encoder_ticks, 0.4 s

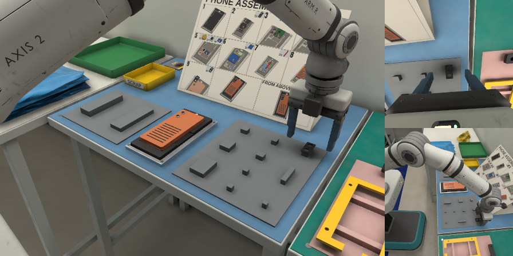R joints 12 57 66 0 56 -19, 731 -143 40, 0 0 -100, 12 -99 0, 78. Torso joints 487. Base. Camera 137 -374 450, 59 60 -54, 70 -71 -2
2185,2700,2803,2047,2690,1834,78,487,0,0,2048

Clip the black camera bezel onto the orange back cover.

2186,2708,2806,2047,2679,1833,38,487,0,0,2048
